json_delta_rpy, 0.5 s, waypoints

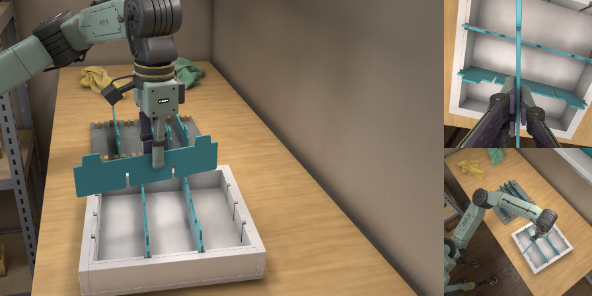R 619 -319 1006, 0 1 -100, -8 -100 -1, 3. Camera 348 -967 1379, 47 76 -45, 86 -51 4

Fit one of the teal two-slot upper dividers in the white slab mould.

{"arm": {"position": {"x": -3.1, "y": -86.1, "z": -2.9}, "rotation": {"roll": -0.2, "pitch": -0.2, "yaw": -14.7}, "grip": 0.00}}
